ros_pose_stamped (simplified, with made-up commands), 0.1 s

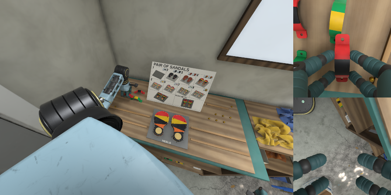R 342 -312 961, 18 0 -98, 98 -1 18, 38, tips 19 -27 111, 19 27 111, -19 27 111, -19 -26 111. L 348 515 937, 0 1 -100, -81 -59 -1, 19, tips 18 18 131, 19 -18 131, -19 -18 131, -19 18 131. Base. Head 46 53. Camera 104 53 1564, 42 43 -80, 71 -70 0
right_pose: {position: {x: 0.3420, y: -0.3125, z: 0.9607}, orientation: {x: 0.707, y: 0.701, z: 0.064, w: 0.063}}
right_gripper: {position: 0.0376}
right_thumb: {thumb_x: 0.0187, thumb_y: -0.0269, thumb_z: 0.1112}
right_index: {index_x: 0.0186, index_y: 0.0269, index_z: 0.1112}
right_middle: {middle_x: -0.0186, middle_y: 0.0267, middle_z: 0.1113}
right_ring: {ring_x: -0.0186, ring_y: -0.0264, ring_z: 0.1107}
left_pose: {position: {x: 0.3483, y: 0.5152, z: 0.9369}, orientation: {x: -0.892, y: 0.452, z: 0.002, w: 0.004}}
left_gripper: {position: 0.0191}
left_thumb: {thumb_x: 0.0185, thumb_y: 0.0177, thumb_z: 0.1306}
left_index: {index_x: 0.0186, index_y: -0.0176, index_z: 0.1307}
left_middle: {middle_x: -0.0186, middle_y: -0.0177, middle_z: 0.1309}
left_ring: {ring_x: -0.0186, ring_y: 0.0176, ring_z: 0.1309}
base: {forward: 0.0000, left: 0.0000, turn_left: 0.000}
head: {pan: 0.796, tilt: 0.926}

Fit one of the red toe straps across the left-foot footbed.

right_pose: {position: {x: 0.3420, y: -0.3123, z: 0.9607}, orientation: {x: 0.707, y: 0.701, z: 0.065, w: 0.063}}
right_thumb: {thumb_x: 0.0187, thumb_y: -0.0263, thumb_z: 0.1110}
right_index: {index_x: 0.0186, index_y: 0.0277, index_z: 0.1117}
right_middle: {middle_x: -0.0186, middle_y: 0.0267, middle_z: 0.1111}
right_ring: {ring_x: -0.0186, ring_y: -0.0264, ring_z: 0.1108}
left_pose: {position: {x: 0.3640, y: 0.4544, z: 0.9394}, orientation: {x: -0.886, y: 0.464, z: 0.003, w: 0.000}}
left_gripper: {position: 0.0044}
left_thumb: {thumb_x: 0.0185, thumb_y: 0.0158, thumb_z: 0.1301}
left_index: {index_x: 0.0186, index_y: -0.0148, index_z: 0.1299}
left_middle: {middle_x: -0.0186, middle_y: -0.0150, middle_z: 0.1300}
left_ring: {ring_x: -0.0186, ring_y: 0.0148, ring_z: 0.1300}
base: {forward: 0.0000, left: 0.0003, turn_left: 0.000}
